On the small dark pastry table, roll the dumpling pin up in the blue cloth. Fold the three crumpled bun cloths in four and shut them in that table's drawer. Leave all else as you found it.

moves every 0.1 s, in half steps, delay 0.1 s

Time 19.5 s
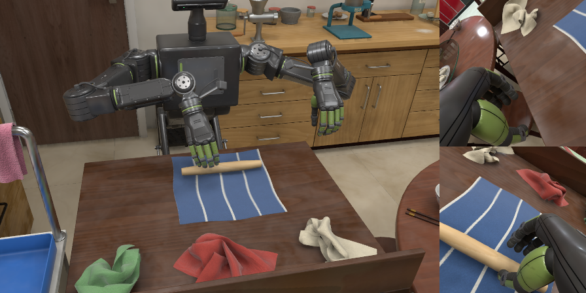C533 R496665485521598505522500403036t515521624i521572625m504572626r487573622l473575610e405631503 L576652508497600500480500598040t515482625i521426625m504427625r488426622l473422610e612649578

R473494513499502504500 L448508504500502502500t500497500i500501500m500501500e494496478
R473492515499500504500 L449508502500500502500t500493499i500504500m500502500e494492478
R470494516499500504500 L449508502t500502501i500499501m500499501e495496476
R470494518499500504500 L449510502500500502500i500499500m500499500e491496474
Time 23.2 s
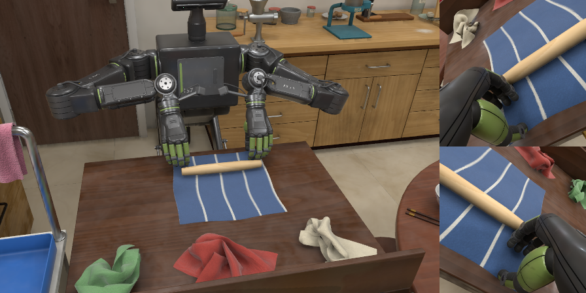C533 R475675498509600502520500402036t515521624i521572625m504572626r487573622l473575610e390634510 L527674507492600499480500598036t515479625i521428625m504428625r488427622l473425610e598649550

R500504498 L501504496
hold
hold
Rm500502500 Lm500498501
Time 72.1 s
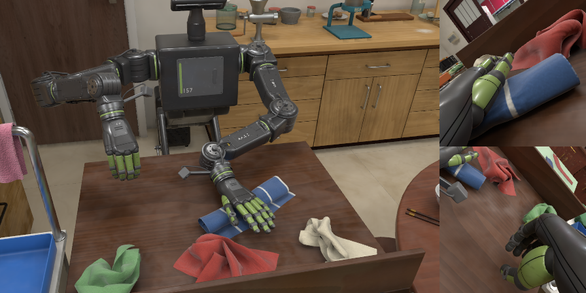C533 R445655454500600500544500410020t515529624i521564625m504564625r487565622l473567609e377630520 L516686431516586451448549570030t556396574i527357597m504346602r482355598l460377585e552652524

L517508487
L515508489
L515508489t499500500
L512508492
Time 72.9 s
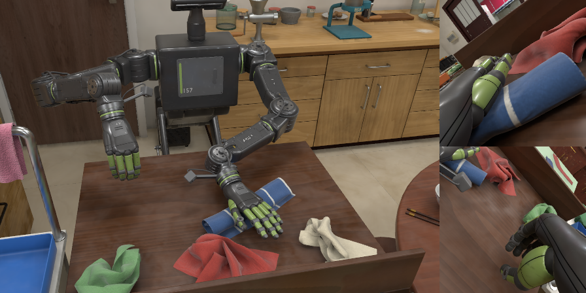C533 R445655454500600500544500410020t515529624i521564625m504564625r487565622l473567609e377630520 L520685427515586452448549570029t553396574i527357597m504346602r482355598l460377585e552651524

hold
Lt500500501
hold
L506510501
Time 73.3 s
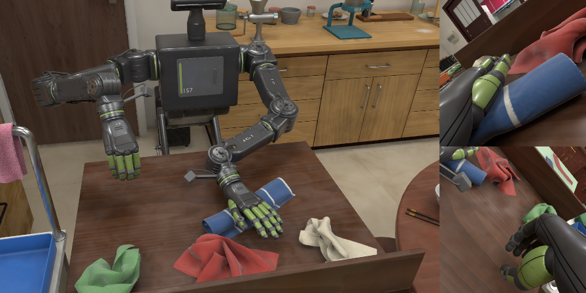C533 R445655454500600500544500410020t515529624i521564625m504564625r487565622l473567609e377630520 L520685427515586452448549570029t552395574i527357597m504346602r482355598l460377585e552651524

L509508498
L511508496
L512508492
L514508491
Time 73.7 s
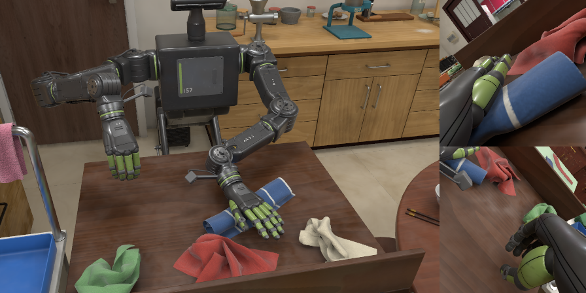C533 R445655454500600500544500410020t515529624i521564625m504564625r487565622l473567609e377630520 L520685426516586452448549570029t552395575i527357597m504346602r482355598l460377585e552651524

L516508489
L516508489
L516508489t500500499
L516508489
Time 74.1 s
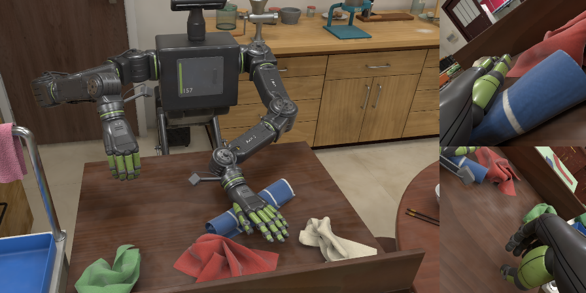C533 R445655454500600500544500410020t515529624i521564625m504564625r487565622l473567609e377630520 L523685423516586452448548570029t551395575i527357597m504346602r482355598l460377585e552651523

L517508487
L517508487t499499500
L515508489t500500501
L515506489t499500500
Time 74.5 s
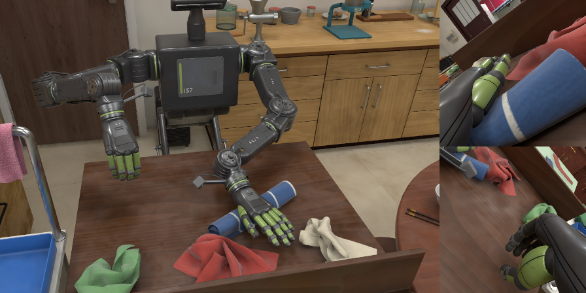C533 R445655454500600500544500410020t515529624i521564625m504564625r487565622l473567609e377630520 L526685421515587453447548570028t551395574i527357597m504346602r482355598l460377585e551650523

L515506489t500501500
L514508491
L511508494t499499500
L507506497
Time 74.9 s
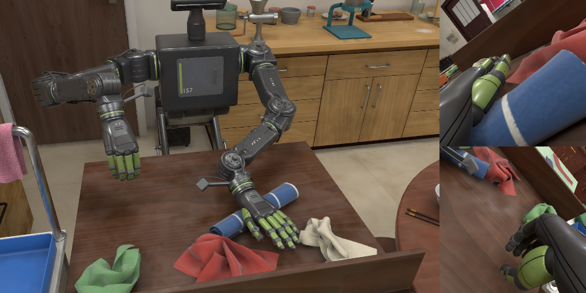C533 R445655454500600500544500410020t515529624i521564625m504564625r487565622l473567609e377630520 L528685418515587453447548570029t551395574i527357597m504346602r482355598l460377585e550650523

L504506499
Lt501501500
Lt500501500
Lt502501500
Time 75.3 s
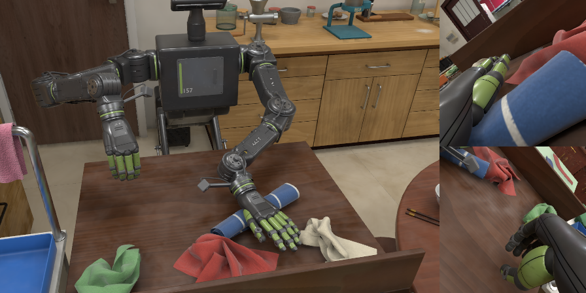C533 R445655454500600500544500410020t515529624i521564625m504564625r487565622l473567609e377630520 L529685417516587453447548570028t550395574i527357597m504346602r482355598l460377585e550650523

L502496502500500500500t500500501
L502494502498500500500t501500500
L502486502t499500500
L499474506t503501500
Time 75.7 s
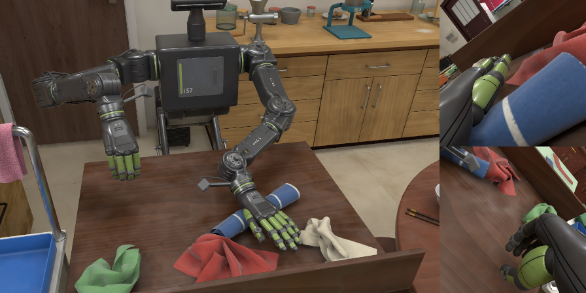C533 R445655454500600500544500410020t515529624i521564625m504564625r487565622l473567609e377630520 L529685417516587453447548570028t551395574i527357597m504346602r482355598l460377585e550649523

L496460509t504501500
L491456516
L492460521500502498500t502500500
L493472525500504498500
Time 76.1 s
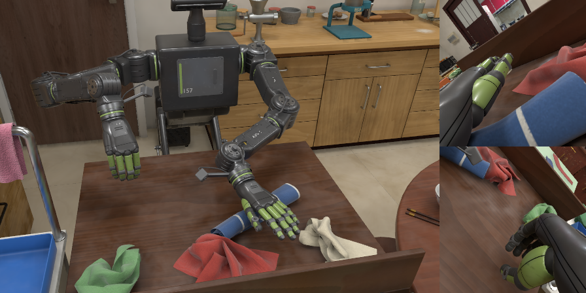C533 R445655454500600500544500410020t515529624i521564625m504564625r487565622l473567609e377630520 L527677420516586452448549570029t555396574i527357597m504346602r482355598l460377585e552647523

L494482527500506498500
L496486530500508498500
L496488532502510498500t501500500
L497492534502510498500e533494509
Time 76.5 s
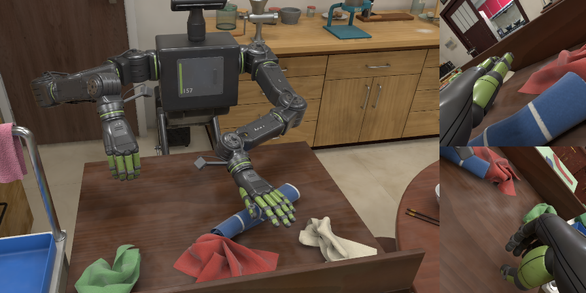C533 R445655454500600500544500410020t515529624i521564625m504564625r487565622l473567609e377630520 L526673425515586451452549573029t556396574i527357597m504346602r482355598l460377585e558646524

L497492536502508498500t499500500e531490508
L494492538502508498500t497499500
L494492540502510498500t496499500
L496492542500510498500t499500500
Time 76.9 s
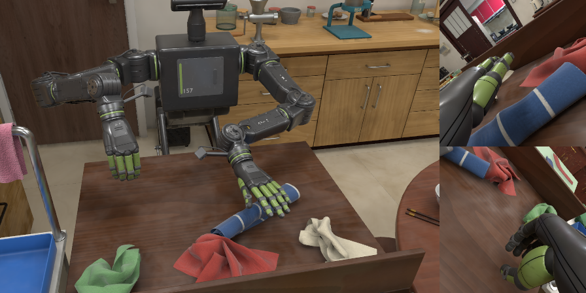C533 R445655454500600500544500410020t515529624i521564625m504564625r487565622l473567609e377630520 L524672433513587452458549576029t555396574i527357597m504346602r482355598l460377585e565645526

L495492544500510498500
L495494546502508498500
L494496548503508496500t501500500
L496496552503510496500
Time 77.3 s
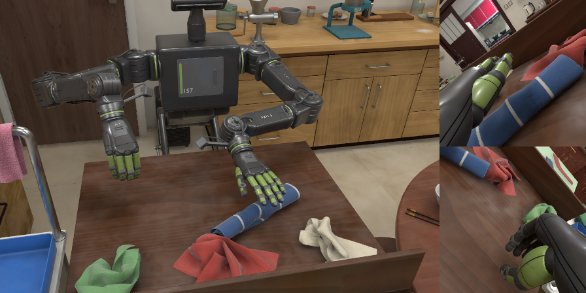C533 R445655454500600500544500410020t515529624i521564625m504564625r487565622l473567609e377630520 L523671442511587451464549579030t555396574i527357597m504346602r482355598l460377585e572646529

L495496554502510498500e531496517
L495496556502508498500e526492513
L495498556502508498500
L495498554502508498500
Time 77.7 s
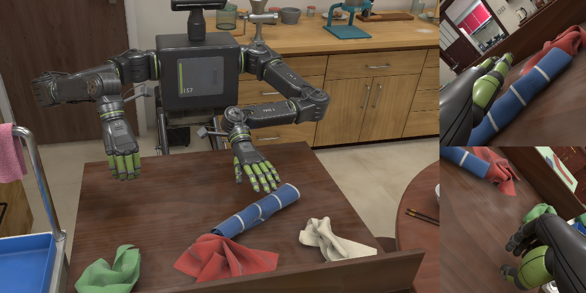C533 R445655454500600500544500410020t515529624i521564625m504564625r487565622l473567609e377629520 L522670454510587452471549582029t555396574i527357597m504346602r482355598l460377585e578645532

L496498548502508498500
L498498538502506498500
L501498527
L502498513
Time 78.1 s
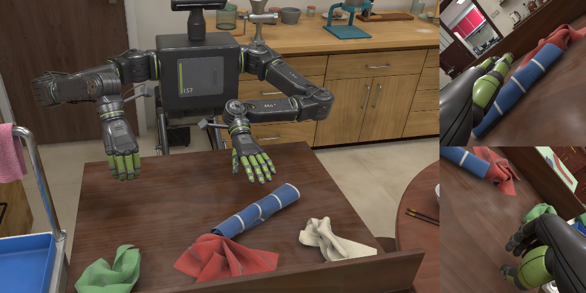C533 R445655454500600500544500410020t515529624i521564625m504564625r487565622l473567609e377630520 L521670463508588452476548584029t555396574i527357597m504346602r482355598l460377585e582646535

L499498504500502500500
hold
L502498502500500500500
B502499500
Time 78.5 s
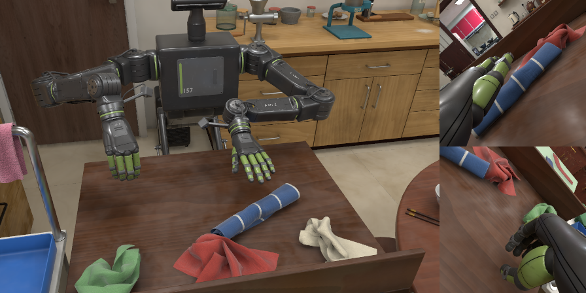C533 R445655454500600500544500410020t515529624i521564625m504564625r487565622l473567609e377630520 L521670463508588453476548584029t555396574i527357597m504346602r482355598l460377585e583646535

B511497500
B525493500
B538489499
B547486499
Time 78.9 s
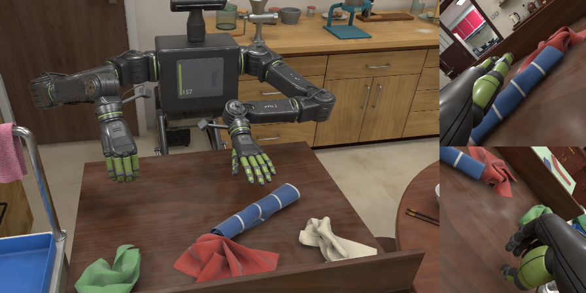C533 R444654448500600499544500410020t515529624i521564625m504564625r487565622l473567609e376630515 L520670458508587452476549584029t555396574i527357597m504346602r482355598l460377585e582646531

B552484499
B552484500
B547486500
B537490500
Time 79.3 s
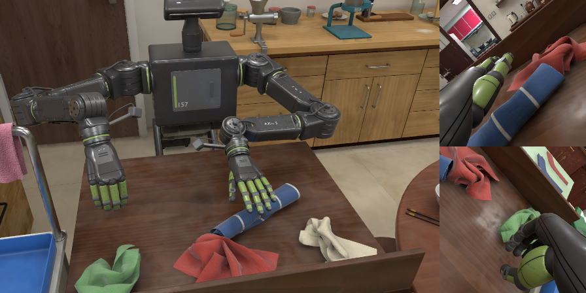C533 R442655424500600500544500410020t515529624i521564625m504564625r487565622l473567609e374630493 L518671433508588453476548585029t555396574i527357597m504346602r482355598l460377585e580646508

B524493499
B510497500
hold
hold
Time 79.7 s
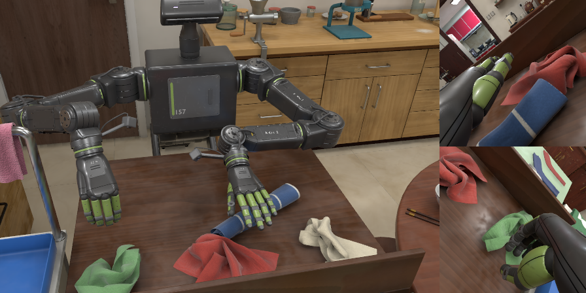C533 R441655415500600500544500410020t515529624i521564625m504564625r487565622l473567609e372629481 L517671424508588453476548585029t555396574i527357597m504346602r482355598l460377585e579646496

hold
hold
hold
hold
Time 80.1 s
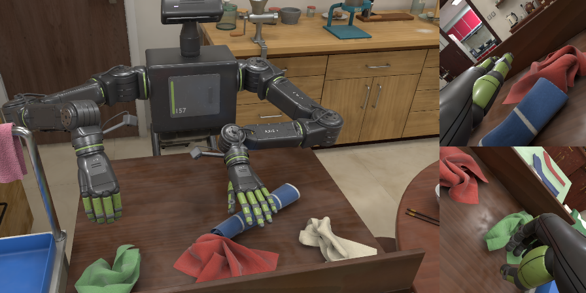C533 R441655416500600500544500410020t515529624i521564625m504564625r487565622l473567609e373630482 L517671425508588453476548584029t555396574i527357597m504346602r482355598l460377585e579646497

hold
hold
hold
R507496497t500494500i500506500m500506500r500506500l500507500 L506494499502504500500
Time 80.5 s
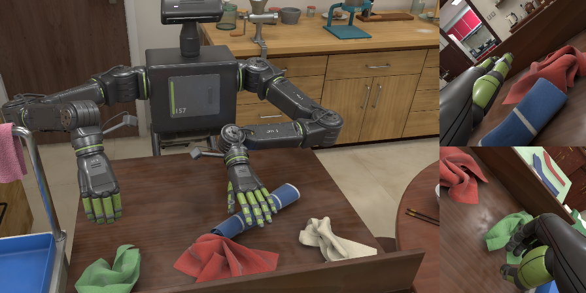C533 R441655416500600500544500410020t515529624i521564625m504564625r487565622l473567609e373630481 L517670425508588453476548584029t555396574i527357597m504346602r482355598l460377585e579646497

R514496491500502500500t500492500i500508500m500508500r500508500l500508500 L511490494504510499500
R523494486498504500500 L516484489509516498500
R530492482498504500500 L521480488511520498500
R533492478498506500500 L523474486513522498500
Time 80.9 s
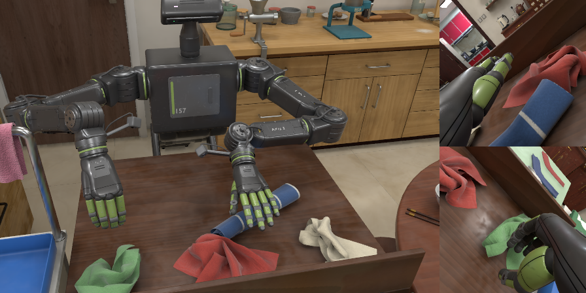C533 R444654413500600500542500409035t515522624i521572625m504572625r487572622l473574609e375629479 L519669423505590456484544588029t555396574i527357597m504346602r482355598l460377585e582644498

R536494474498506500500 L525474485513524498500
R538494475498506500500 L524476482515526499500
R540494475498506500500 L524478482515526499500
R538494475498506500500 L524478482513526498500
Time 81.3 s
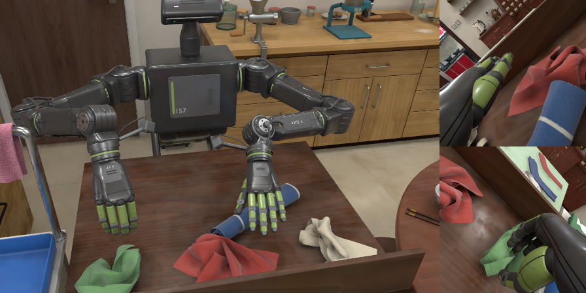C533 R452654407500600499538499408036t515522624i521572625m504572625r487573622l473574609e382628474 L524664420500594466502534594029t555396574i527357597m504346602r482355598l460377585e587639502

R537496477498506500500 L522480484513526498500
R537496477498506500500 L520482484513526498500
R539496477498506500500 L520486484513526496500
R539496477498506500500 L520490484513528496500
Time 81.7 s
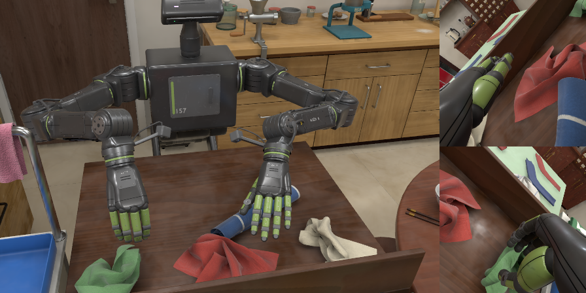C533 R460653401501600498534498406036t515522624i521572625m504572625r487573622l473574609e391627469 L528661416495597476521524595029t555396574i527357597m504346602r482355598l460377585e589634504

R537498479496506499500 L517492485511528496500
R537498479496506499500 L517494485507528495500
R537498479498506500500 L515492485507528495500
R539498479498506500500 L515492485507528493500
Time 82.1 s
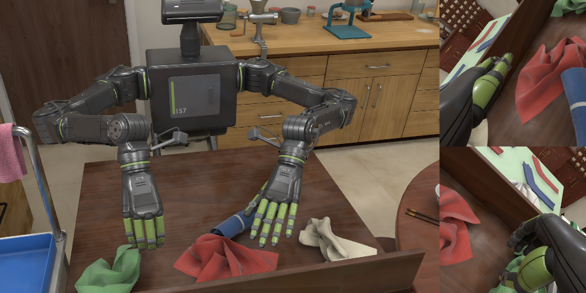C533 R468653396501600497530497405036t515522624i521572625m504572625r487573622l473574609e400626465 L531660413494599485541516590029t555396574i527357597m504346602r482355598l460377585e588633502

R539500479496506499500 L515494485507528493500
R538504481496506499500 L515496487507528493500
R538506481498506500500 L513496486507530493500
R538508481498506500500 L511494486507530493500
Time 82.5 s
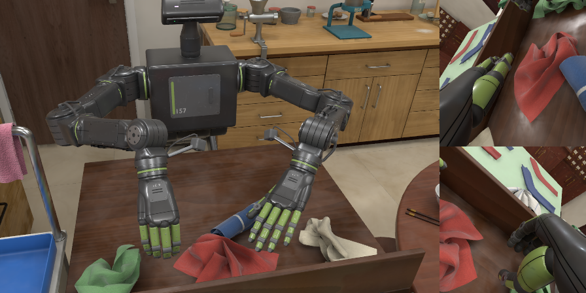C533 R476654391501600495526495403036t515522624i521572625m504572625r487573622l473574609e409625463 L535659409496600492560509579029t555396574i527357597m504346602r482355598l460377585e583632498

R538508483496506499500 L511496486507528495500
R536508485496506499500 L510496490505526495500
R533506486498506500500 L508498491505524495500
R526504491 L505496493505518495500
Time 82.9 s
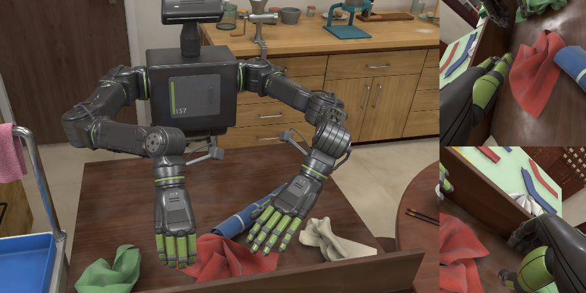C533 R484656387501600494521494402036t515522624i521572625m504572625r487573622l473574609e419625461 L537658407498600498576503565029t555396574i527357597m504346602r482355598l460377585e575630493

R518502493498502500500 L503498495503512496500
R507500497 L502496500500506498500
hold
L500498502
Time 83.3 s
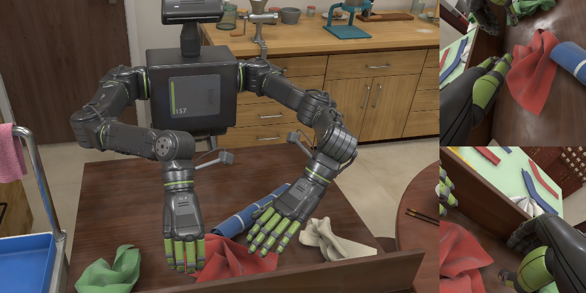C533 R488657385501600493520493402036t515522624i521572625m504572625r487573622l473574609e424625461 L538658406500600500581500559029t555396574i527357597m504346602r482355598l460377585e568628489

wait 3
R500498502
hold
L497498504
hold
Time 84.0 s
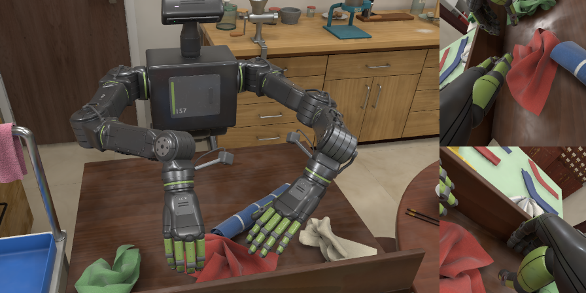C533 R488657385501600493520493402036t515522624i521572625m504572625r487573622l473574609e424625461 L538658405500600500580500559029t555396574i527357597m504346602r482355598l460377585e568628489

hold
hold
Lt503502501i500501502m500501501
Lt519519512i498509511m500507507r501502502
Lt521548530i496521519m500519515r502511510l502503504
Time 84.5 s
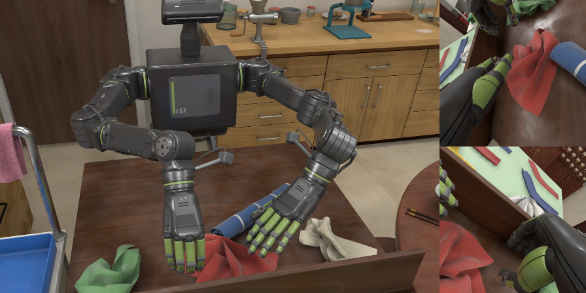C533 R488657385501600493520493402036t515522624i521572625m504572625r487573622l473574609e424625461 L538658405500600500580500559030t557397575i527357598m504347602r482355598l460377585e568628489

Lt500576544i495530522m500532519r504521517l504506507
Lt457589539i496527517m500532515r504526518l508512512
Lt446570521i498518509m500523509r503519511l509513512
Lt459541503m500515503r502517507l506509508
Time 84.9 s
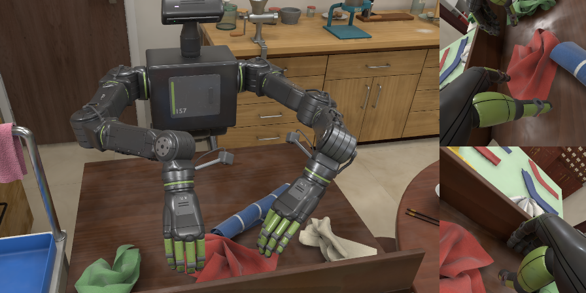C533 R488657385501600493520493402036t515522624i521572625m504572625r487573622l473574609e424625461 L538658405500600500580500559083t549484625i521390622m504382623r486380617l467386595e568628489

Lt482519497r501511504
Lt489507498l502504503
R500500502t501503500i500499500m500499500r500496500l500496500 Lt493486500i500512501m499513500r500514501l502512507
R502504500t501513498i500494499m500496499 Lt495484501
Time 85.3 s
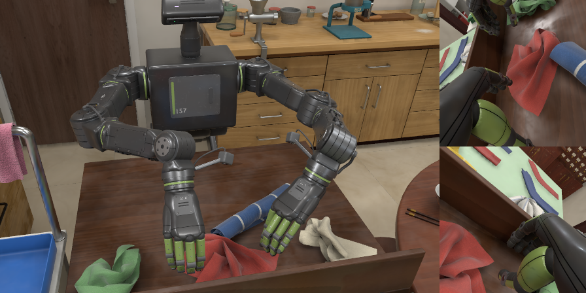C533 R488657385501600493520493402036t515522624i521572625m504572625r487573622l473574609e424625461 L538658405500600500580500559096t518512623i521395624m504394625r488394622l471394602e568628489

R506508499502498500500t501505500i500498500m500498500 Lt499487500i500513500m500512500r500511500l501509504
R509512498502496500500t501514497i500493499m500495499 Lt500489500i500511500m500512500r500511500l501509503
R509516496502496498500t500501500i500499500m500499500 Lt500489500i500512500m500512500r500511500l500508502
R509520496502496498500t499495501 Lt500489500i500512500m500512500r500511500l500517502
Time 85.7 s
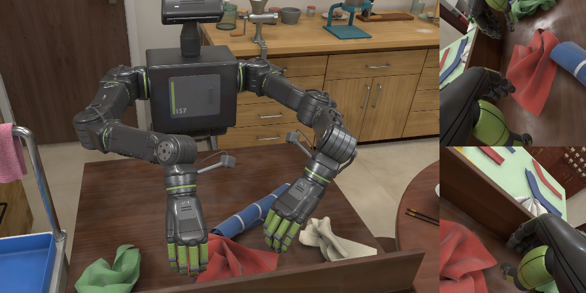C533 R489660385501600494522494403019t516533623i521567625m504568625r487569622l473571609e426626461 L538658405500600500580500559065t515492624i521413625m504411625r488411622l473409608e568628489

R509522496504496501500t499491502i500502501 Lt500490500i500512500m500512500r500511500l500514501
R507524497504496501500 Lt500491500i500511500m500512500r500512500l500512500
R507524497502496500500 Lt500499500i500501500m500501500r500508500l500503500
R505524497504494501500 Lt500494499i500503499m500501499r500506500l500503500
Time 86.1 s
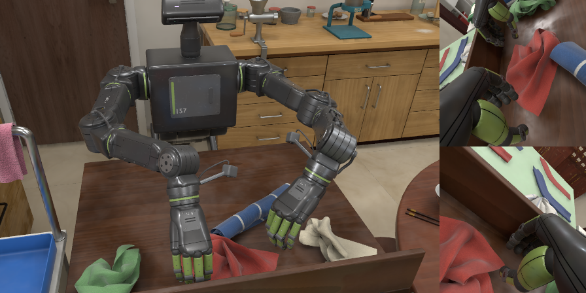C533 R491665383501600497524497403027t515526624i521568625m504568625r487569622l473571609e429628460 L538658405500600500580500559038t515480624i521428625m504426625r488425622l472426609e568628489

R502524498 Lt500497500i500502500m500504500
R502524500502496500500 Lm500505500
R500522502502498500500 Lt500501500i500499500m500499500
R500520502 Lt500495500i500503500m500500499
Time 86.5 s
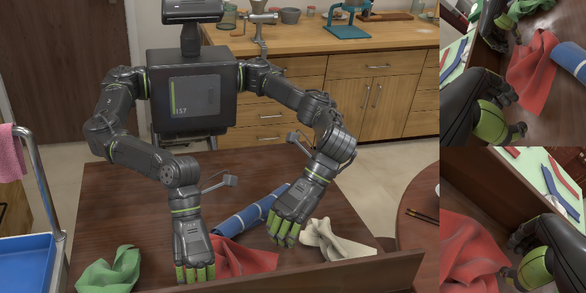C533 R492671383501600500528499404028t515526624i521568626m504568625r487569622l473571609e431631460 L538658405500600500580500559033t515477624i521429625m504429625r488429622l472427609e568628489

R500518502 Lt500499500i500501500m500501500
R498512502
R498506502 Lt500502500
hold
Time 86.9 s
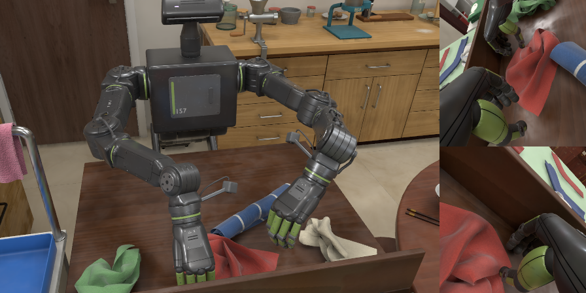C533 R492675383500600500528500404028t515526624i521568626m504568625r487569622l473571609e431633460 L538658405500600500580500559031t515476624i521430625m504429625r488429622l472427609e568628489

Lt500501500
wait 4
R497496504
hold
hold
R498498502
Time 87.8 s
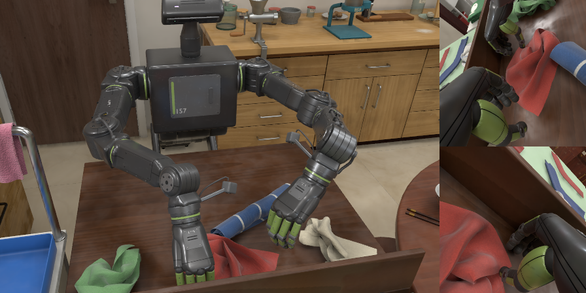C533 R492675383500600500528500404028t515526624i521568626m504568625r487569622l473571609e430633460 L538658405500600500580500559032t515477624i521430625m504429625r488429622l472427609e568628489

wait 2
R500500502
R502502500
R504504501
R502504500
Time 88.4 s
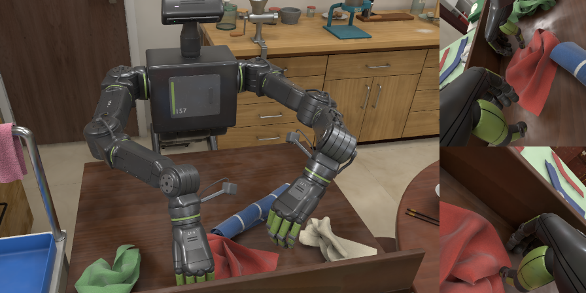C533 R492675383501600500528500404028t515526624i521568626m504568625r487569622l473571609e431633460 L538658405500600500580500559032t515477624i521430625m504429625r488429622l472427609e568628489

hold
R500498502
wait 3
R500500502
hold
R500502502
R500504502
hold
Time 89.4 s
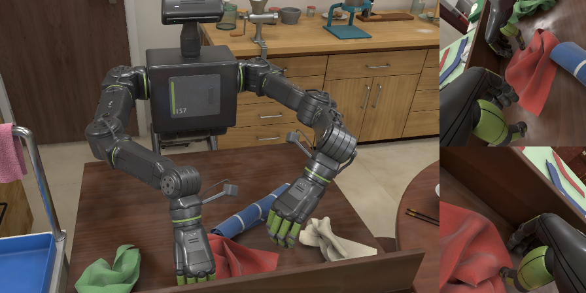C533 R492676382501600500528500404028t515525624i521568626m504568625r487569622l473571609e432634461 L538658406500600500580500559032t515477624i521430625m504429625r488429622l472427609e568628489

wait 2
Rt500505500i500494500m500496500r500495500l500495500
R499502504
Ri500494500m500496500r500495500l500495500
Rt501506500i500494500m500496501r500495500l500495500
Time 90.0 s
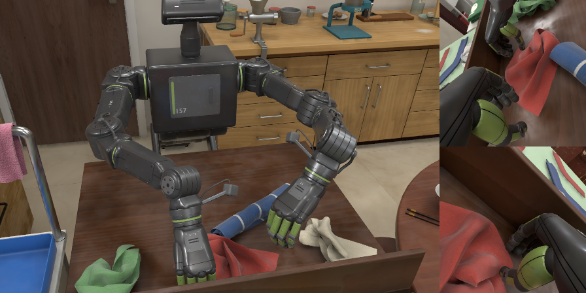C533 R493676383501600500528500404023t514527625i521564626m504566625r487565622l473567609e432634461 L538658406500600500580500559032t515477624i521430625m504429625r488429622l472427609e568628489

Ri500494500m500496501r500495500l500495500
Rt501506500i500494500m500495500r500495500l500495500
Rt501507499i500494499m500494499r500495500l500494500
R498502500t500507499i500494499m500494499r500495500l500494500
